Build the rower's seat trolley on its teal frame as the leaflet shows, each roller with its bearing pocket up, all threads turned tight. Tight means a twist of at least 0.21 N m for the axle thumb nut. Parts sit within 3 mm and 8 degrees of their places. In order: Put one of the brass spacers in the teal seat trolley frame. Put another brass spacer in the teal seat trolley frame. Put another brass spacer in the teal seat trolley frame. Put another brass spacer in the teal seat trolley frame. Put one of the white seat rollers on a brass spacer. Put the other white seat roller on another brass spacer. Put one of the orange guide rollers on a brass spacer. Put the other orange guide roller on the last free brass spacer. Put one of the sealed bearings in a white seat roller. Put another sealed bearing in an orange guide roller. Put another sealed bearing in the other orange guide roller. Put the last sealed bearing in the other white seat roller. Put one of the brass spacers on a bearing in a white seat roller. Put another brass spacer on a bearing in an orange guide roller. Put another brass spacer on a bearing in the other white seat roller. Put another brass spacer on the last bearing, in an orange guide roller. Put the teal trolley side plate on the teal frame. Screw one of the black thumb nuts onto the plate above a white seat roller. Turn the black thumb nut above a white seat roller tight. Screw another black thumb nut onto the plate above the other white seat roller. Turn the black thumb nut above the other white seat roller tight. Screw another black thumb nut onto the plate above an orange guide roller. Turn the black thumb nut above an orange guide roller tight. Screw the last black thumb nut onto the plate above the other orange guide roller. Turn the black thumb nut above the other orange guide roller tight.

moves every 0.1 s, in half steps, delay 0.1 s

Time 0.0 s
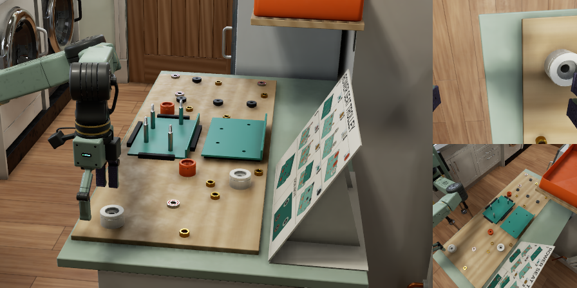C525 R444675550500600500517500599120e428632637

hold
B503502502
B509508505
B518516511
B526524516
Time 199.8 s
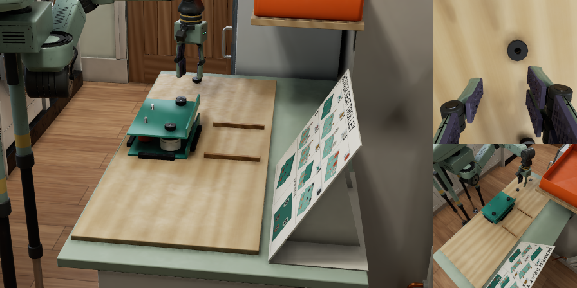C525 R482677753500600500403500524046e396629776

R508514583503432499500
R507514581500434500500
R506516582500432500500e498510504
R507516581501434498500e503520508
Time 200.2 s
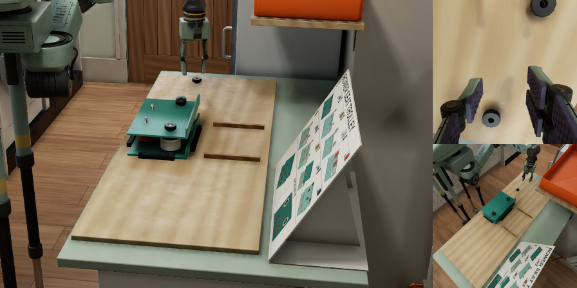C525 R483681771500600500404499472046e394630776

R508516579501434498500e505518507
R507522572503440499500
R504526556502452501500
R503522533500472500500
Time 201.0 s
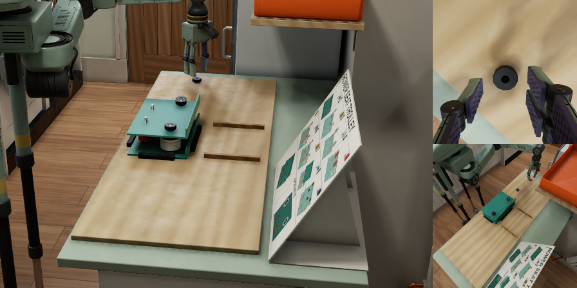C525 R485688788500600500428500431046e396634778

hold
R499512497
R499526497
R500530500
R500524500500500500473
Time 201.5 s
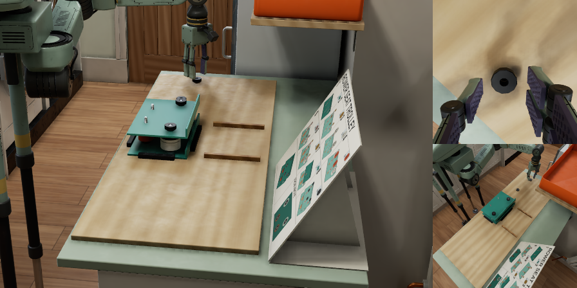C525 R485691787500600500428500431046e395636778

R500514500
hold
hold
hold
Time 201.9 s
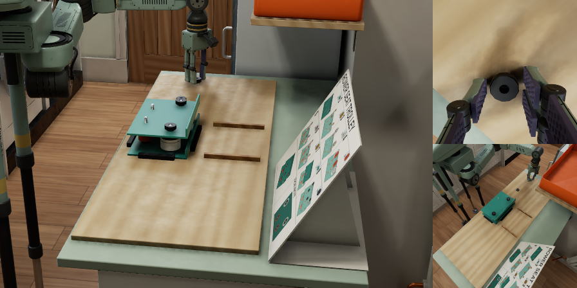C525 R485694788500600500428500431030e395636779

hold
hold
hold
R498476490500496500500
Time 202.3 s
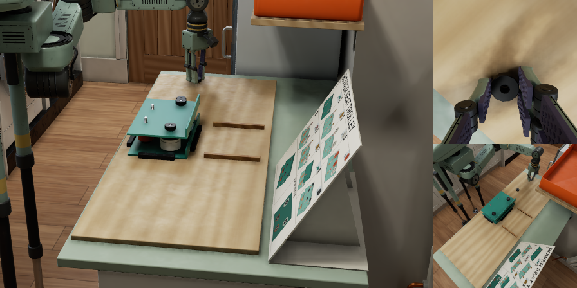C525 R485694788500600500428500431027e395636779

R494454477500488500500
R486450450500468500500
R478464423499448502500e480476491
R475474406499438502500e480486494
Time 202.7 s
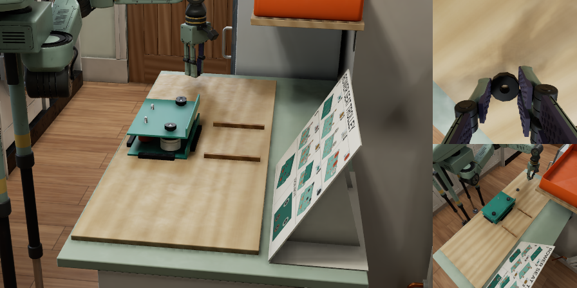C525 R483685780501600501441501419027e392630777

R474480400499436502500e483494498
R473482397499434502500e488494498
R472482395497434501500e494498499
R472482395497434501500e501498498
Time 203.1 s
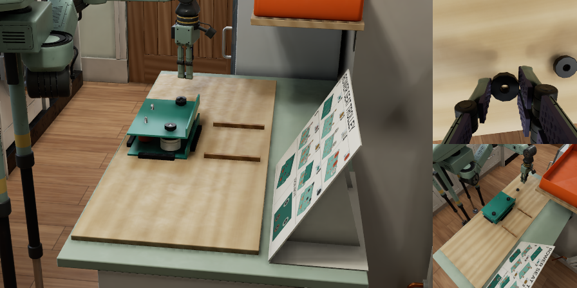C525 R477681758500600501485501401027e389629776

R472482395497432501500e509502500
R473482397499434502500e512486495
R471482396499434502500e522492498
R472480395497434501500e533502502
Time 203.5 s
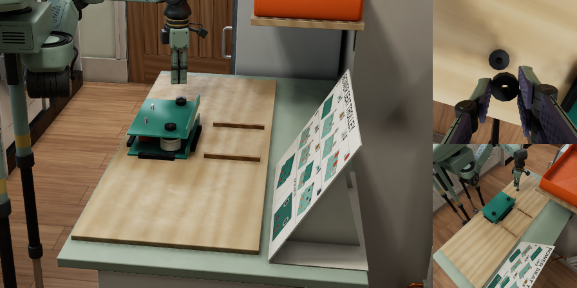C525 R471677736500600501534501406027e391627775

R472482395497434501500e539498498
R474482396497434501500e550496495
R474482396498434499500e564504495
R474486396498434499500e564488486
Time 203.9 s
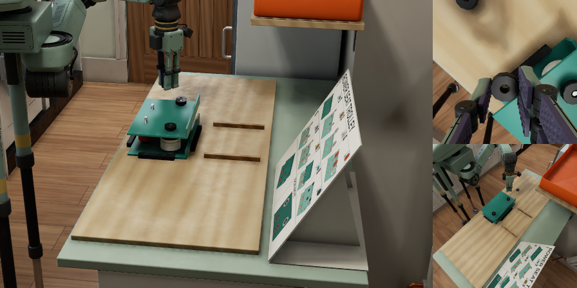C525 R465672713500600501575500433027e402626774

R472490395499434502500e568478477
R475496410499444502500e568486479
R483500430497456501500e551488480
R490506459497474501500e531496489
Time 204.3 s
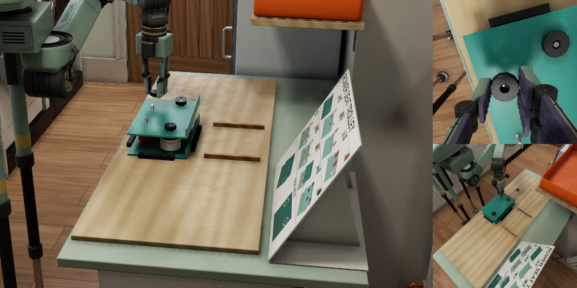C525 R459671692500600501596500473027e415621769

R496508482497490501500e519510499
R500506496e510512503
Re504504502
hold
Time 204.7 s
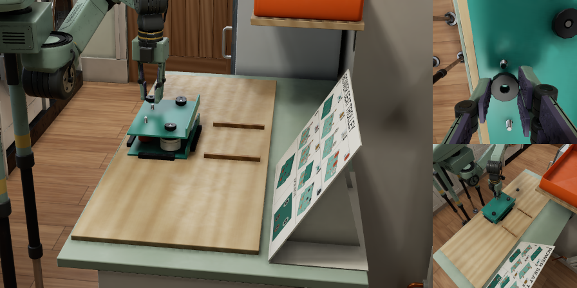C525 R458672689500600500598500481027e418623769

hold
hold
hold
R501504512
R502510522
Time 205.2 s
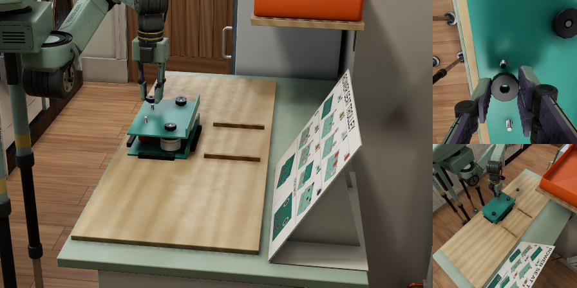C525 R458672689500600500598500480027e417623769

R503516520
R502518513501500498500
R500518504
R499516502
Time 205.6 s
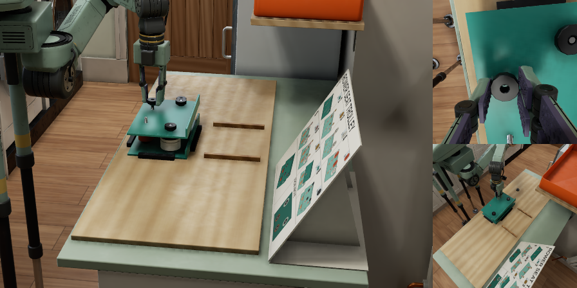C525 R458676692500600500598500480027e415626771

hold
hold
hold
R500500500500544500504
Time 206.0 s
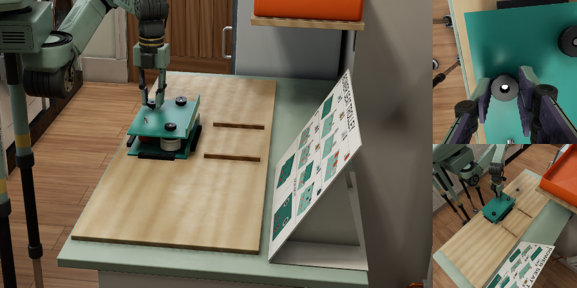C525 R458677692500600500598500480027e415626771

R500500500500590500500e544562512
R500500500500606500500e538554509
R502500501500608500500e520528504
R502500501500606500500e508512502
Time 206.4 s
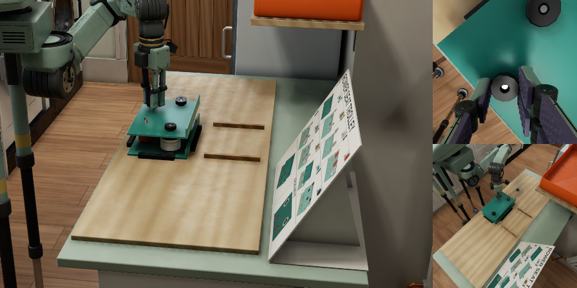C525 R458677692500600500559500420027e422636773

R502500501500606500500e500502500
R502500501500608500500e498498499
R502500501500608500500e502504501
R502500501500606500500e500498500
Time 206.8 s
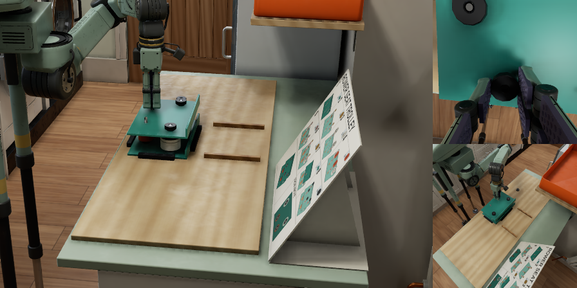C525 R458677693500600500482500402027e422637773

R502500501500608500500e497496501
R502502501500608500500e497496501
R502502501500608500500e498498499
R500502500500606500500e502504501
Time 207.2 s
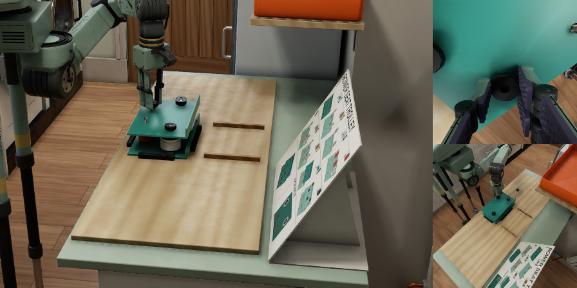C525 R458677693500600500416500445027e422636773

R500500500500608500500e507508499
R500500500500606500500e502502501
R500500500500606500500e493492501
R500500500500608500500e494492499
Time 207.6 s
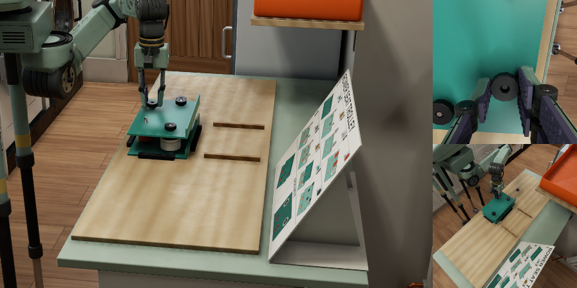C525 R458677693500600500403500522027e422636773

R500500500500610500500e500500500
R500500500500608500500e504506500
R500500500500608500500e502502501
R500500500500606500500e500500500
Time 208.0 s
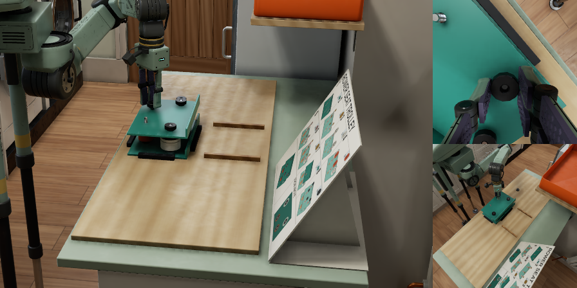C525 R458677693500600500449500586027e422637773

R500502500500608500500e493492501
R500500500500606500500e498498499
R500502500500608500500e504506500
R500502500500608500500e506510501
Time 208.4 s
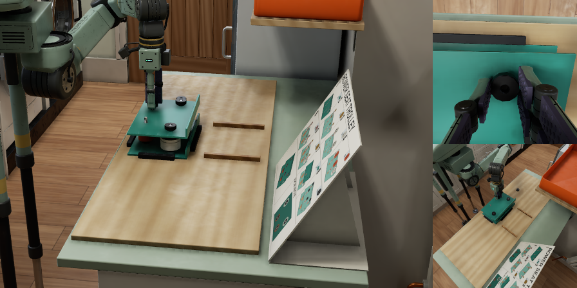C525 R458677693500600500529500596027e422637773

R500502500500600500500e511516501
R500500500500562500500
R500500500500522500500
hold
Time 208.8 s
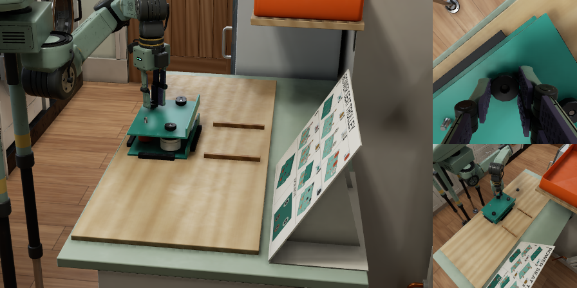C525 R458677693500600500570500571027e424639773

hold
R499500502500454500510e476468499
R499500502500406500509
R500500500500390500500e449428489
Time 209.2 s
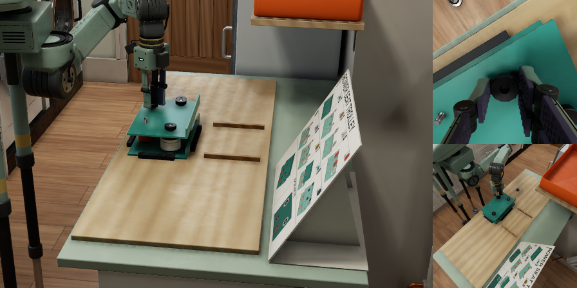C525 R458677693500600500542500591034e420633773

R500500500500390500500e468454492
R500500500500390500500e486482497
R500500500498390499500e499506502
R500500500500390500500e499502502
